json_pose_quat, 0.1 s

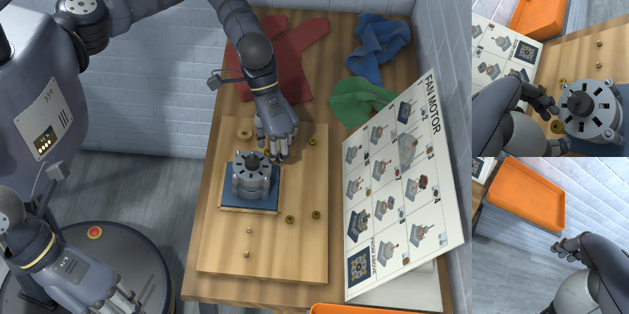R 404 -271 277, 0 0 -100, 100 0 0, 96, tips 15 -12 123, 21 106 124, 4 106 125, -13 107 122, -28 104 102. L 491 224 115, 0 0 -100, -76 64 0, 32, tips 20 -20 125, 23 -67 125, 7 -67 125, -10 -41 66, -22 -39 60. Camera 721 -523 1049, -24 58 -78, 92 38 0
{"right": {"position": [0.404, -0.271, 0.277], "rotation": [0.000, -0.707, -0.707, 0.000], "gripper": 0.096, "thumb": [0.015, -0.012, 0.123], "index": [0.021, 0.106, 0.124], "middle": [0.004, 0.106, 0.125], "ring": [-0.013, 0.107, 0.122], "little": [-0.028, 0.104, 0.102]}, "left": {"position": [0.491, 0.224, 0.115], "rotation": [0.001, -0.422, 0.907, 0.002], "gripper": 0.032, "thumb": [0.020, -0.020, 0.125], "index": [0.023, -0.067, 0.125], "middle": [0.007, -0.067, 0.125], "ring": [-0.010, -0.041, 0.066], "little": [-0.022, -0.039, 0.060]}}

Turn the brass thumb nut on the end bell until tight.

{"right": {"rotation": [0.000, -0.708, -0.707, 0.000]}, "left": {"rotation": [0.001, -0.421, 0.907, 0.002], "gripper": 0.026, "thumb": [0.015, -0.026, 0.124], "middle": [0.007, -0.068, 0.125], "little": [-0.021, -0.039, 0.060]}}
